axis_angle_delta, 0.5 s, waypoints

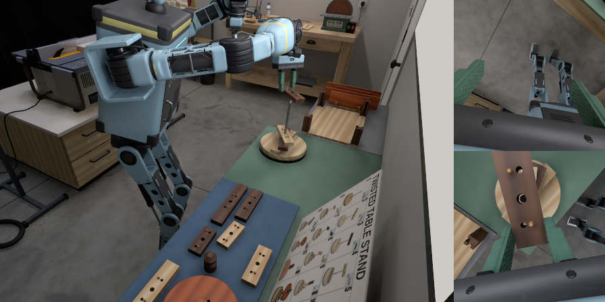R 530 12 265, 8 -21 -97, -87 -50 4, 38. L 305 238 351, 1 0 -100, 0 -100 0, 110. Base. Camera 422 -1058 687, -9 82 -57, 99 13 3

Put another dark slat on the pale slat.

right position: -0.1 0.1 -10.1; rotation: -0.22 -0.98 -0.04 2.9; gripper: 2.8
left position: 0.0 -0.1 0.0
base: 0.0 0.0 0.0
